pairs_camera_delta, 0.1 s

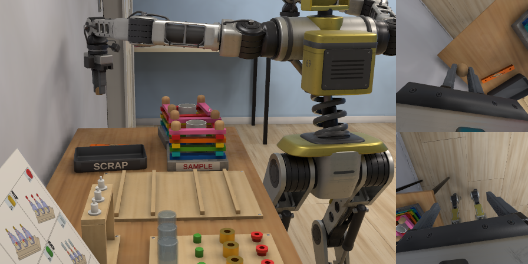R 321 -276 1920, -1 96 28, 98 -5 19, 110. L -331 -143 1801, -1 96 28, 65 21 -72, 26. Base. Camera 509, 1 -96 -28

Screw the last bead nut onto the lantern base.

R: position x=+0 y=+0 z=+0 | L: position x=+0 y=+0 z=+0 grip=-26 | base forward=-17 left=+0 turn_left=+0.0
